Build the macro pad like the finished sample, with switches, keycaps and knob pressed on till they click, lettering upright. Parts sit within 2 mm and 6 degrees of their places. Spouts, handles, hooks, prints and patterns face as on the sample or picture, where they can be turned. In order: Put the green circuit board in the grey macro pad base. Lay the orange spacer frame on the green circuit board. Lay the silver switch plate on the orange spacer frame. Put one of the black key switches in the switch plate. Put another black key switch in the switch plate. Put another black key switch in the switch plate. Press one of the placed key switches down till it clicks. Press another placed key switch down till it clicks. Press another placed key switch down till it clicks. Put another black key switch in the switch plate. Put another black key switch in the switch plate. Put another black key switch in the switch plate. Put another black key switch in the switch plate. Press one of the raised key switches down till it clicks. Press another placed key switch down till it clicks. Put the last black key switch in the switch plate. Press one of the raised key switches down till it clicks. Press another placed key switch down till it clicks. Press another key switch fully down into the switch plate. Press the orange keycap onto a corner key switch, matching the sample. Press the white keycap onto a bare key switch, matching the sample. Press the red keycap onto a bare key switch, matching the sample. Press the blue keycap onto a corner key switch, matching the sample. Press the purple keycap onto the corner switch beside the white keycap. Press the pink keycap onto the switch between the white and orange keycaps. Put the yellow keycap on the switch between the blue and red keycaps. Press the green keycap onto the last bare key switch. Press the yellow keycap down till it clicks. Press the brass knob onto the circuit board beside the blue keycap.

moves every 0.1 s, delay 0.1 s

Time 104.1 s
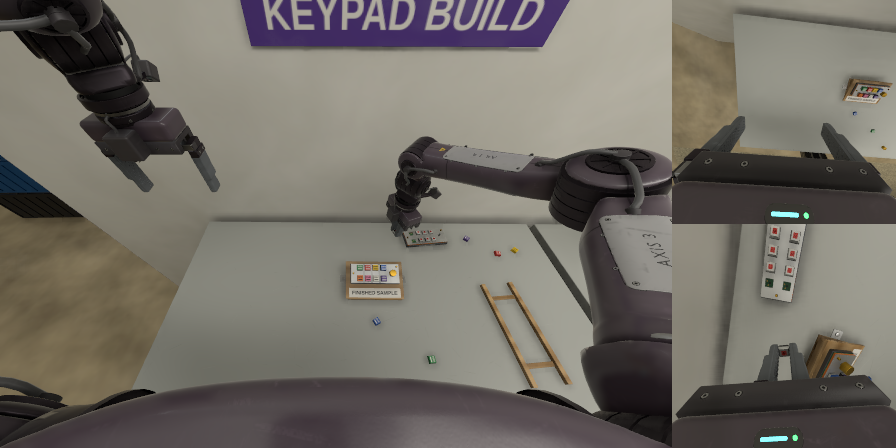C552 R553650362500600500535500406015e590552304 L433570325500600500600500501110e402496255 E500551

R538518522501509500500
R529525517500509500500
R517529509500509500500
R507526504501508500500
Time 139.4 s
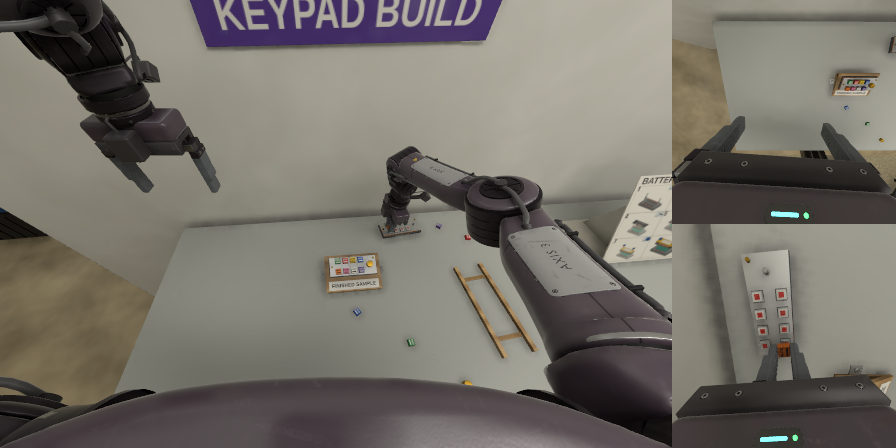C552 R551665376500600500521500402017e567567308 L434570324500600500600500501110e401496255 E500551

hold
hold
R502499495
R502499494
hold
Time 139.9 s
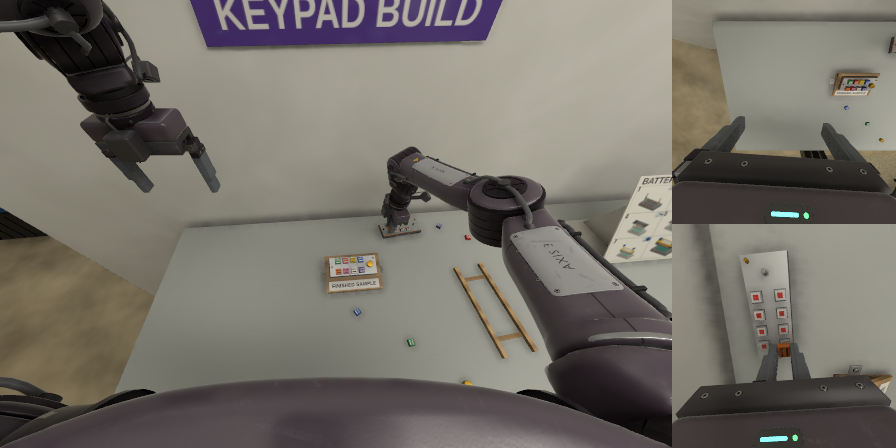C552 R552665375500600500520500402017e568567308 L434570324500600500600500501110e402496255 E500551

hold
hold
hold
R501500497
R501502497
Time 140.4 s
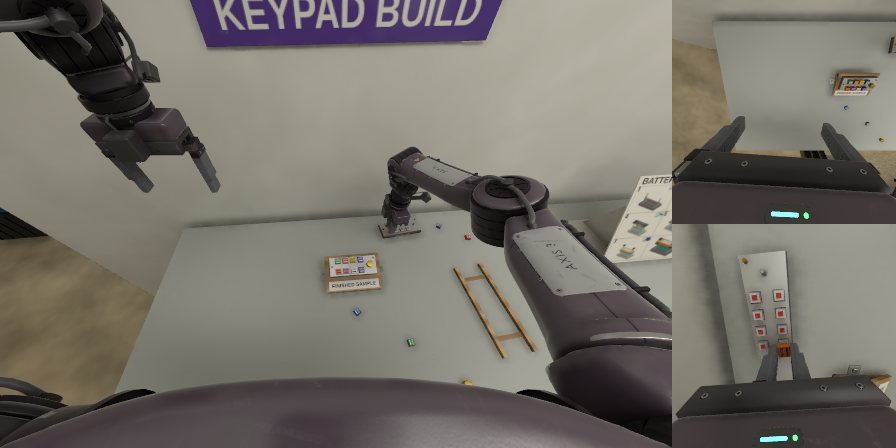C552 R551665375500600500520500402017e569567308 L434570324500600500600500501110e402496255 E500551

R501503497
R501503497
R501503497
R500503497
